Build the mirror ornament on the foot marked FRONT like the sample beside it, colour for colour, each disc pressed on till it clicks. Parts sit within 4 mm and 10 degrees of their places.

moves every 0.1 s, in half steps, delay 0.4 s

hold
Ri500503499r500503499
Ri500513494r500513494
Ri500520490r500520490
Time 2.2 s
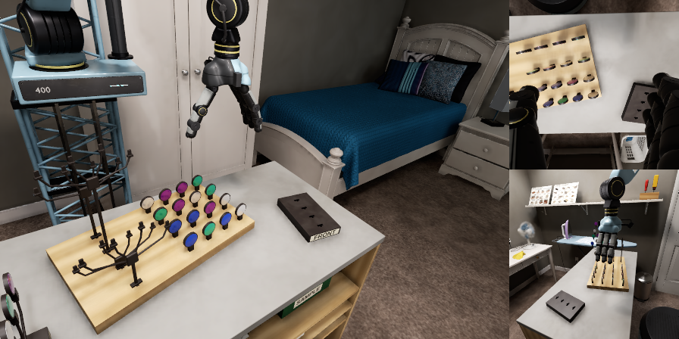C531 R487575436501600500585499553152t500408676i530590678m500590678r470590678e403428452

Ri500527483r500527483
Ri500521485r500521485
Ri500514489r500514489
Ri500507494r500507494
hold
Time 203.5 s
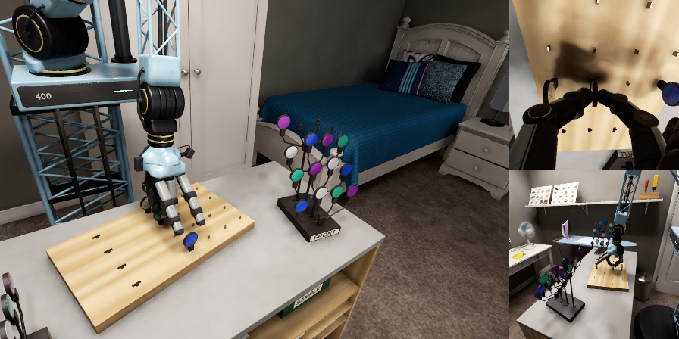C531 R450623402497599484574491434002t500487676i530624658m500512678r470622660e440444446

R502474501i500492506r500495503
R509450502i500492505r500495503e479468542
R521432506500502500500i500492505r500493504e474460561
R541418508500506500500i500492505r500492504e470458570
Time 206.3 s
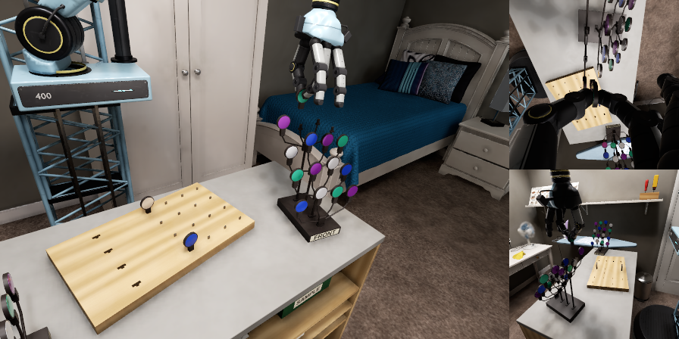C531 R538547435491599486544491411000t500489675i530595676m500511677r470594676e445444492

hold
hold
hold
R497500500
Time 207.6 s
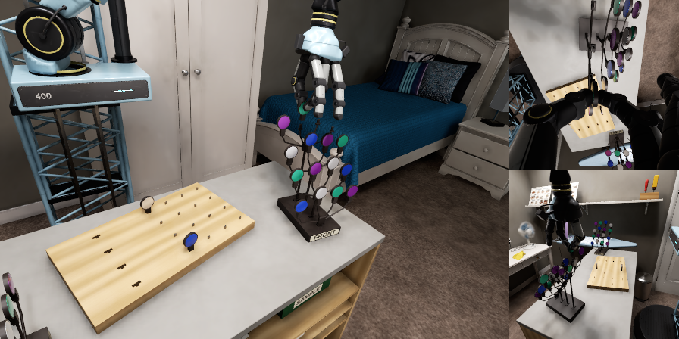C531 R539555437493598484543488411000t500489675i530595676m500511677r470594676e446445495

R500510500e507510508
R502512501e505506504
R500510500e504502501
R498510499e504502501
R500512500e503504500
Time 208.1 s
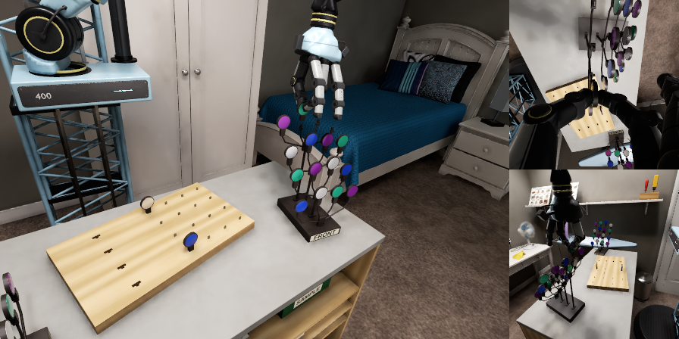C531 R539555437493598484543488411000t500489675i530595676m500511677r470594676e446445495

R500508500
hold
hold
hold
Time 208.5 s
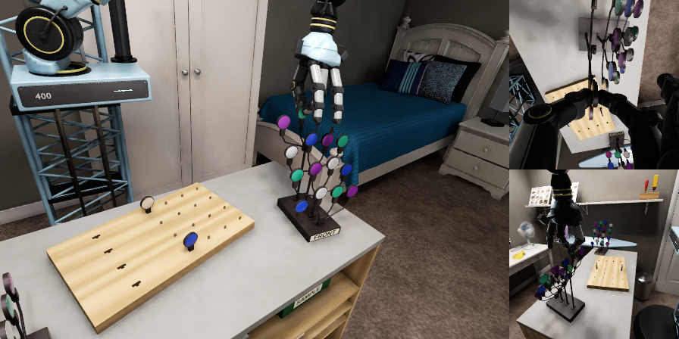C531 R539558437493598484543488411000t500489675i530595676m500511677r470594676e447446496

hold
R500504500
R500508500
R502512501
R502514501
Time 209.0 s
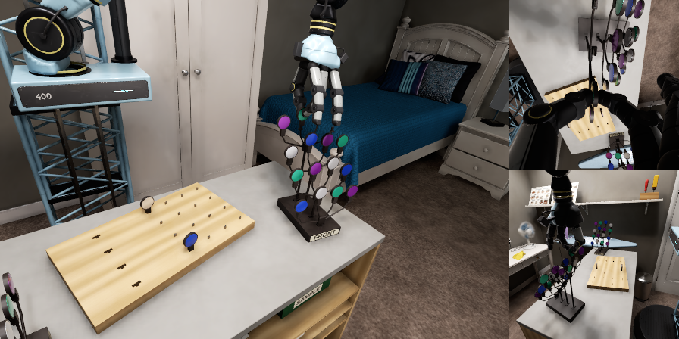C531 R539559437493598484543488411000t500489675i530595676m500511677r470594676e448447496

R499514502
R500518500
hold
R502514501
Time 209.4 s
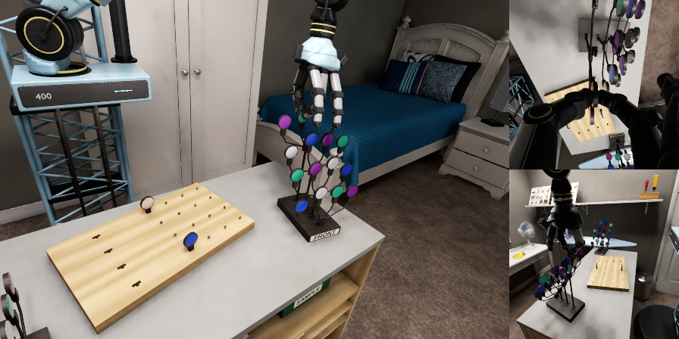C531 R539560437493598484543488411000t500489675i530595676m500511677r470594676e448447496

R508506506
R514498508
R514492505
R504490501
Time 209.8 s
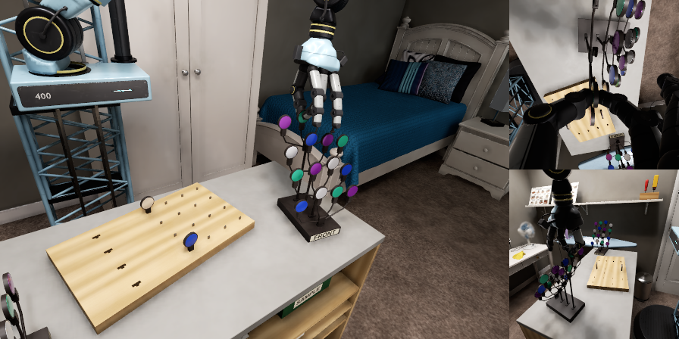C531 R539560437493598484543488411000t500489675i530595676m500511677r470594676e449448496

hold
hold
hold
R500500500t500520490m500468483
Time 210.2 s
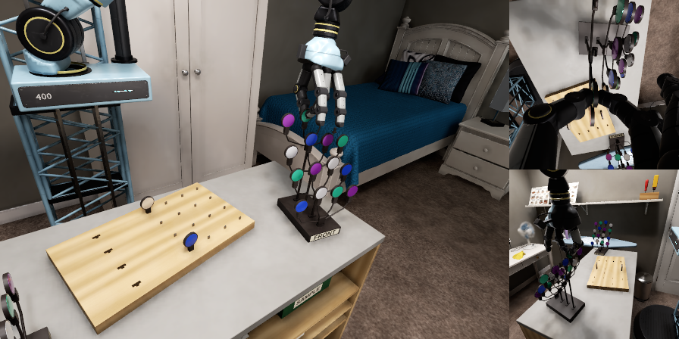C531 R542560438493598484543489411000t500489675i530595676m500511677r470594676e449449496

R500502500t500507497m500488495
Rt500499500m500499500
Rm500500499
R497488500t500500499m500500499
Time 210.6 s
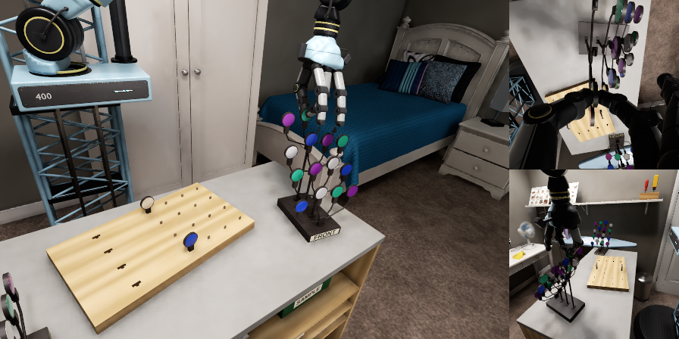C531 R541559438493598484543488411000t500489675i530595676m500511677r470594676e449448496

R497474500t500500499m500500499
R498452499t500497499i500502499m500502499r500502499
R495440496t500492500i500511494m500507500r500511495
R484448485500498500500t500491501i500517491m500508501r500516491
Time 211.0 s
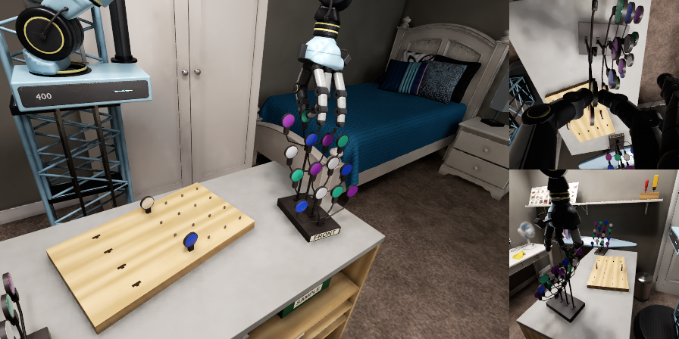C531 R542560438493598484543488411003t500486676i530595676m500513678r470594676e449449496

R469468474500496500500i500516490r500520488
R451498458500494503500i500515489r500518488
R438522446500492503500i500512491r500513490
R432544441502492501500i500510492r500508494e482482481
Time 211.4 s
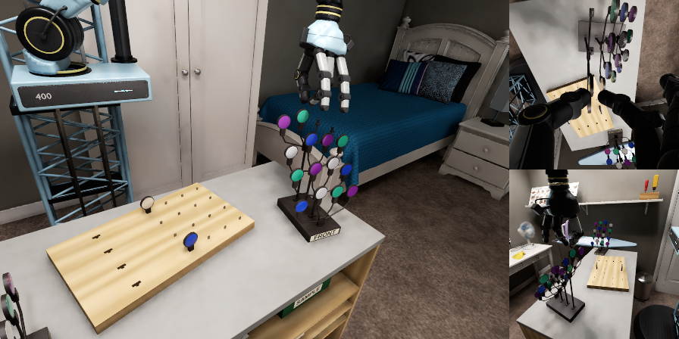C531 R540548437494598484544488411015t500480675i530605671m500519677r470604671e445444494

R430554443500492500500t500499500
R434560445500490500500i500502498
R435562444502488501500i500505496
R435564444502488501500
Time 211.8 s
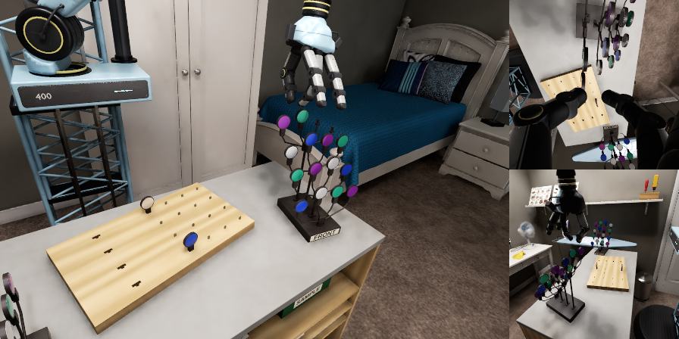C531 R530550428493598484548489413020t500477676i530621660m500521678r470621660e441440491

R434564445500488500500i500502498
R435564446500490500500r500500499
R435564446500490500500
R436566445500488500500r500502498e507508460
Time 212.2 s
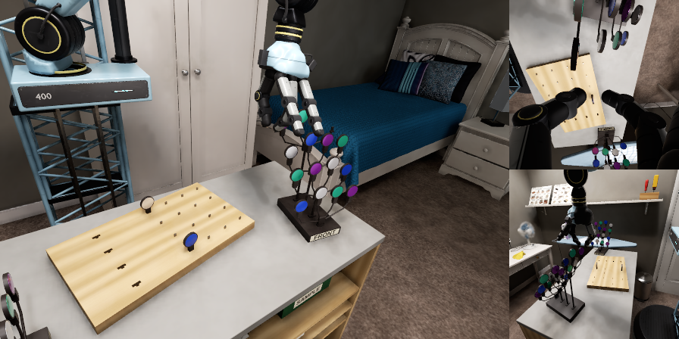C531 R516564416494599484555490417021t500477676i530624658m500521678r470624657e438437486

R435566446502488501500r500503497e510510457
R435564446502488501500r500503497
R435564444500488500500r500505496
R435566446500490500500r500505496
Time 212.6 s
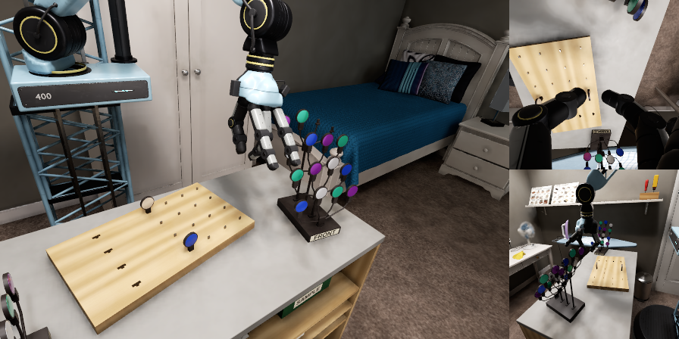C531 R500579403495599484563490423021t500477676i530624657m500521678r470621661e439438476

R437568448500490500500
R442572451500490500500r500502498
R446574455501492498500
R458576466500494500500
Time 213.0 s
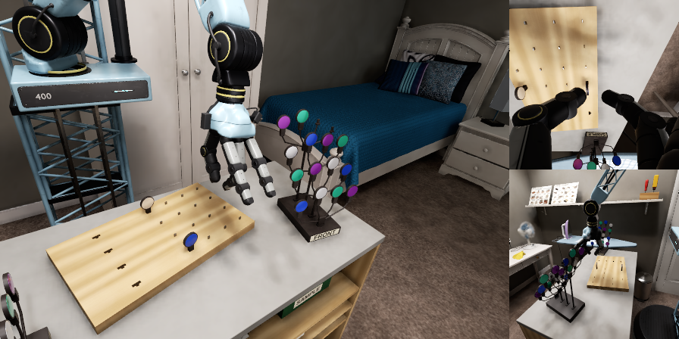C531 R488592393496599484569491428021t500477676i530624657m500521678r470622660e440440467

R474574478500494500500
R487566490
R497552498
R500534500
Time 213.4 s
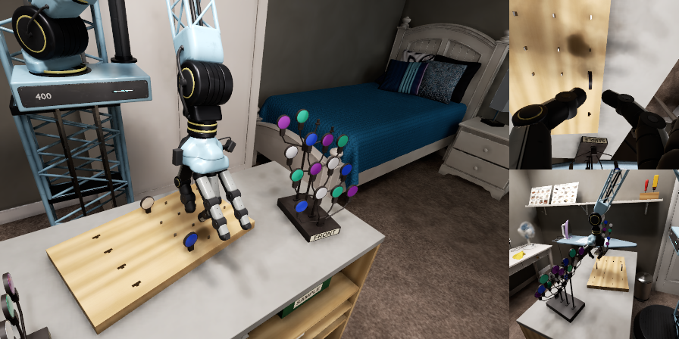C531 R475610382497599484574492433021t500477676i530624657m500521678r470625657e443447449

R502520501
R500508500
hold
hold
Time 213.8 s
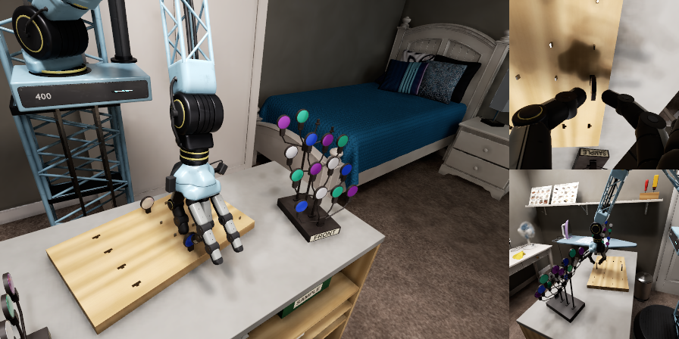C531 R474621381497599484575492434021t500477676i530624657m500521678r470625657e447452443

hold
Rt500503500m500497500
Rt500505500m500495500
Rm500495500
Rt500505500m500495500
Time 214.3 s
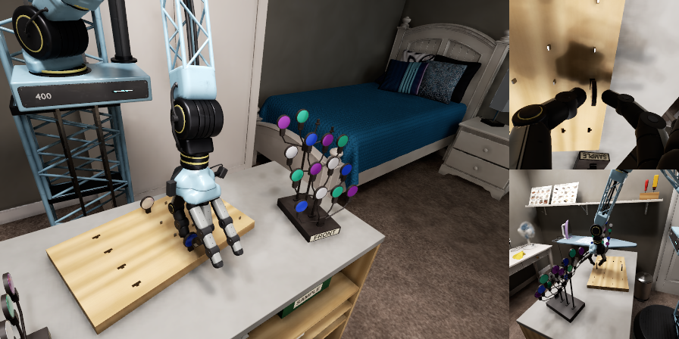C531 R474623381497599484575492434021t500477676i530624657m500521678r470625657e448454442

Rt500505500m500495500
Rt500505500m500495500
Rt500505500m500495500
Rt500505500m500495500
Rt500504498m500492496r500499501
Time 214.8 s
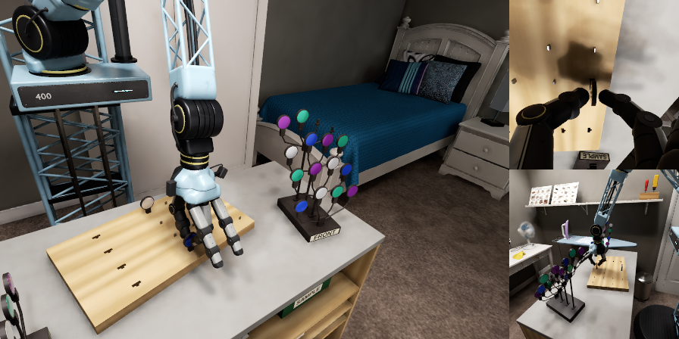C531 R474623381497599484575492434010t500482676i530624657m500515678r470625657e448454442

Rt500514493i500495505m500476487r500495505
Rt500524487i500493506m500463477r500493506
Rt500526485i500493506m500460474r500492506
R498494499t500526485i500492506r500491507
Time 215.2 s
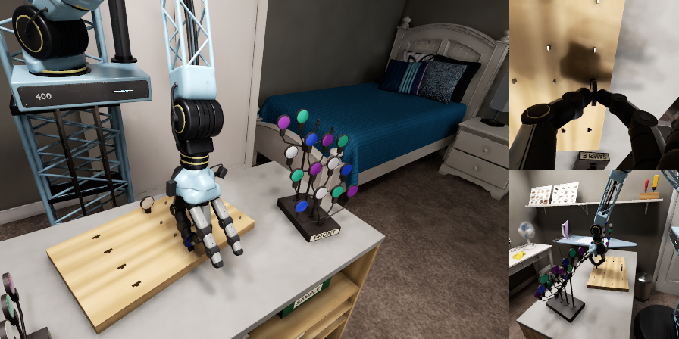C531 R474622381497599484575492434003t500486676i530624657m500512679r470625657e448454442

R498484499t500526486i500492506r500494504
R505464504i500492506r500497502
R517440508500504500500i500492505
R535426516500506500500e490466557
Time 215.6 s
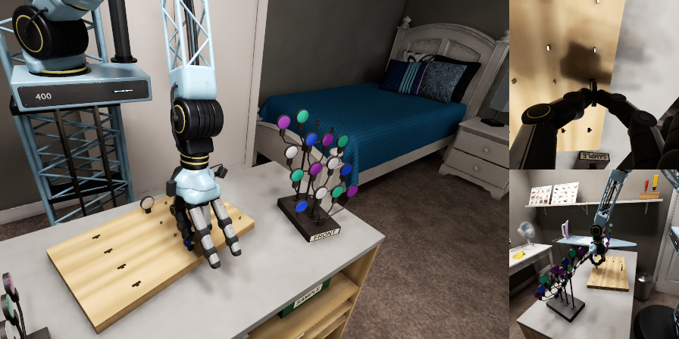C531 R474622381497599484575492434000t500488675i530618663m500510677r470614666e447454442

R557424528500506500500i500496503r500502498e498474569
R572428534500508500500i500494503
R581432536500508500500i500496502
R582436537499508502500i500502499
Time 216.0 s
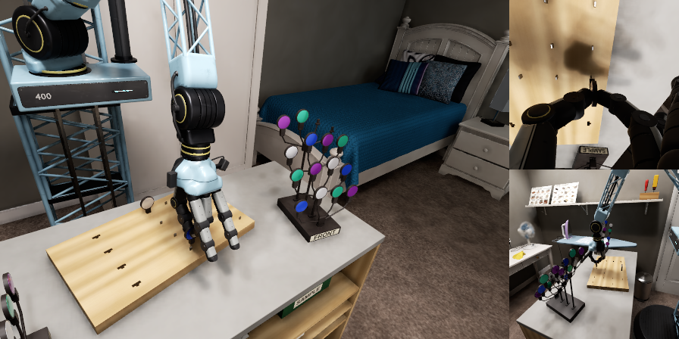C531 R476613382497599484573491433000t500488675i530607670m500510677r470606672e445448449

R584440538499510502500
R587442540500512500500
R587440538500512500500
R584440538500510500500
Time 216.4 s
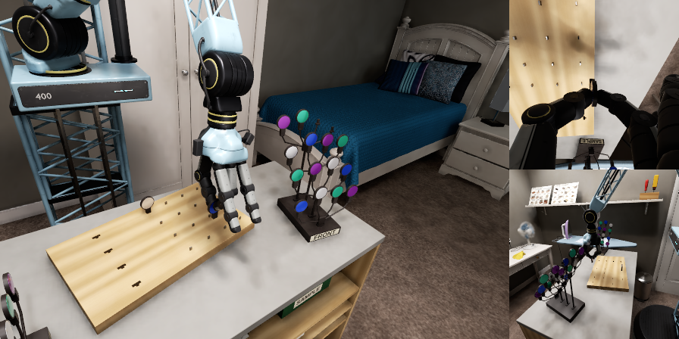C531 R492598389497599484570491429000t500488675i530598676m500510677r470602674e445445463

R583440542500510500500
R581440546500510500500e515514536
R581438546500510500500e516514535
R577438550500510500500e516514529
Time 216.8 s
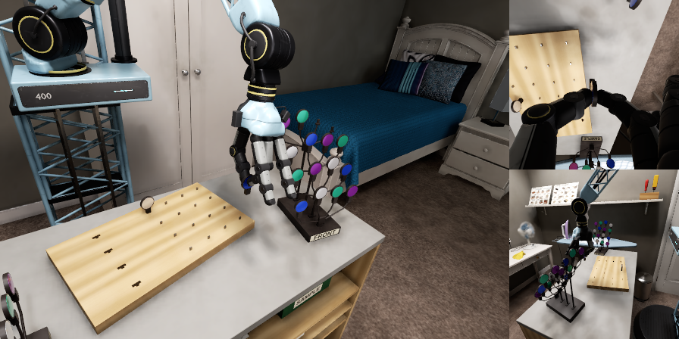C531 R508586396495599484564491424000t500488675i530606672m500510677r470602674e447446470

R575438554500512500500e512514527
R567438558500512500500e511514526
R563436562500510500500e510512527
R556438569500508500500e507508530
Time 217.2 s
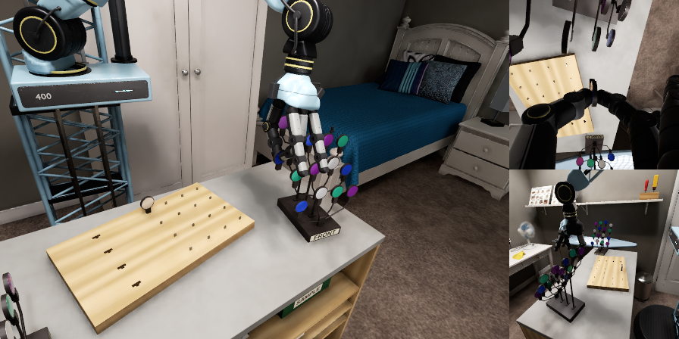C531 R525573406494599485558491419000t500488675i530606672m500510677r470602674e450448478

R548440579500508500500
R539446582500508500500
R533456580500508500500
R527476568501506498500
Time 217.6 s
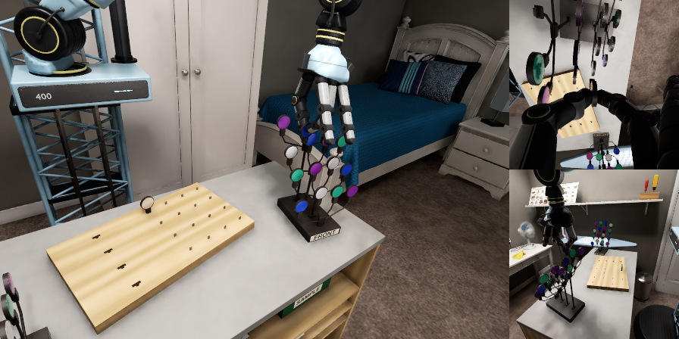C531 R540560418492599485551491414000t500488675i530606672m500510677r470602674e453451483

R520500550
R512516531500502500500
R505522514
R502518504502502501500
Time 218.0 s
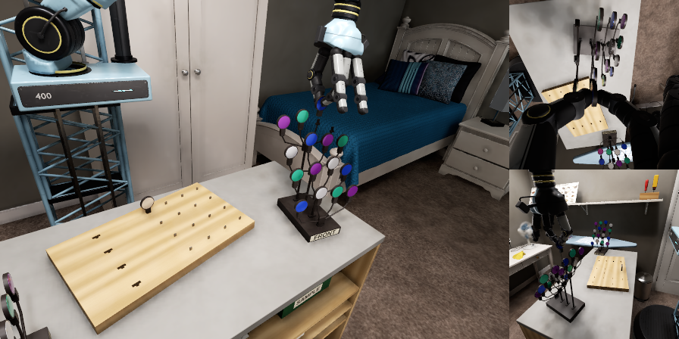C531 R549548435491599485546491412000t500488675i530606672m500510677r470602674e453452491

hold
R498502499501500498500
hold
hold
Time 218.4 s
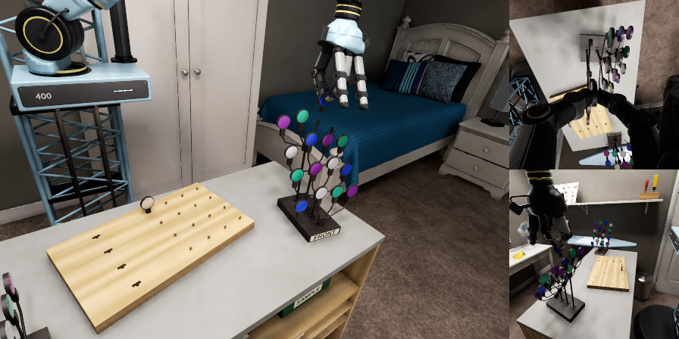C531 R553551443491599486544491411000t500488675i530606672m500510677r470602674e455454494

R494504498497500498500
R488508499494500498500
R489508502
R497508500498500499500
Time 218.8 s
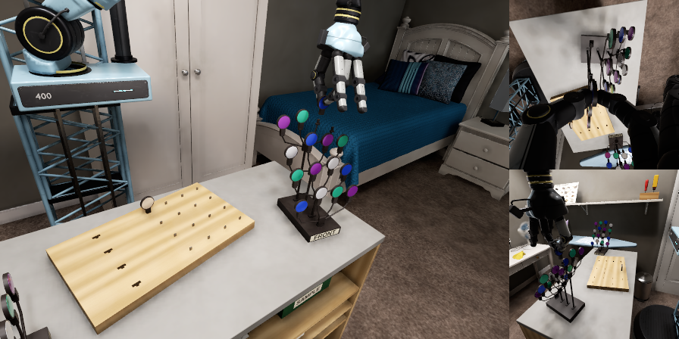C531 R552551443491599486544491410000t500488675i530606672m500510677r470602674e454454494

R501510498
R500510500
R498510499
R498512499
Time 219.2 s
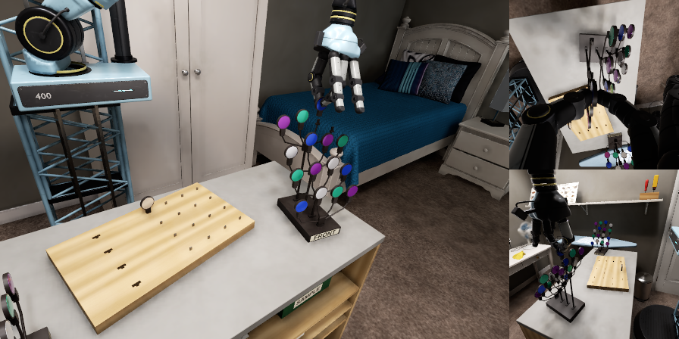C531 R551553443493598484543489411000t500488675i530606672m500510677r470602674e453453495

hold
R500502500
hold
hold
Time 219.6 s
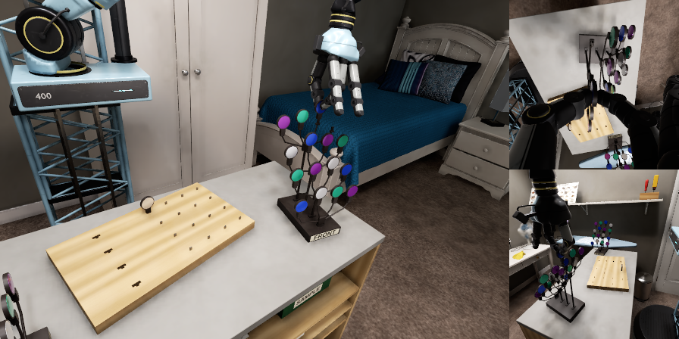C531 R551555443493598484543488411000t500488675i530606672m500510677r470602674e454453495

R508504503
R512510507
R514514508
R509514504
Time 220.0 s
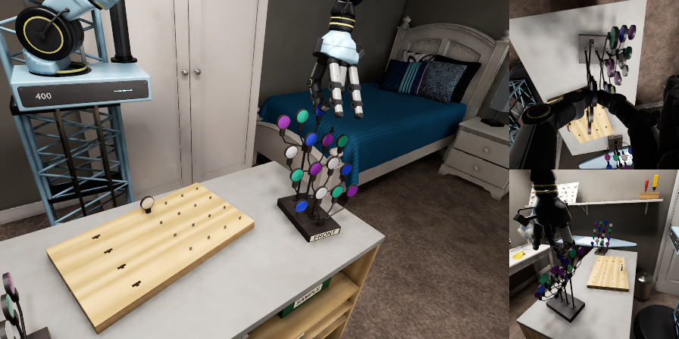C531 R551556443493598484543488411000t500488675i530606672m500510677r470602674e454453495

R503514502
R502518501
hold
hold
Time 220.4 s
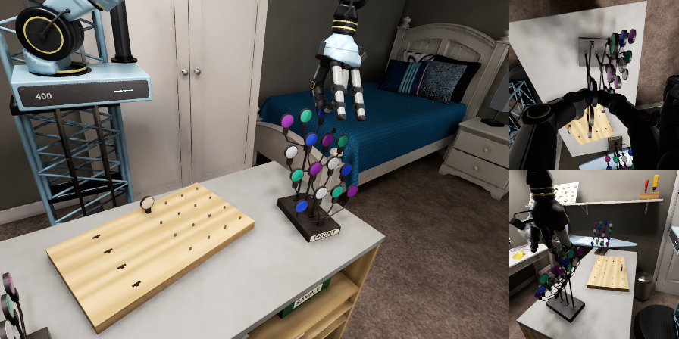C531 R554558444493598484543488411000t500488675i530606672m500510677r470602674e456455496

R498506499
R498498499e501502506
R498494499
R499492502
R498492499
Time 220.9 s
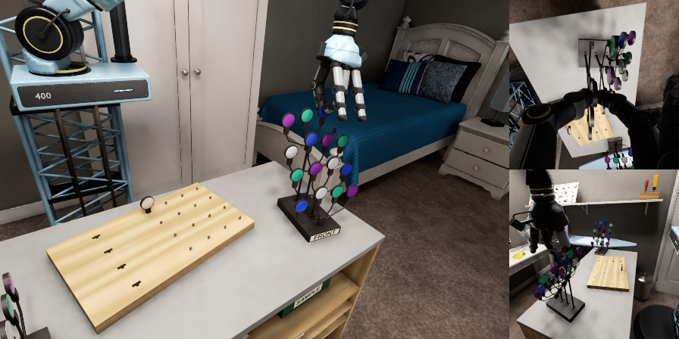C531 R554558444493598484543488411000t500488674i530606672m500510677r470602674e456456496

hold
hold
hold
R498500499t500513494i500501499m500478489r500503498
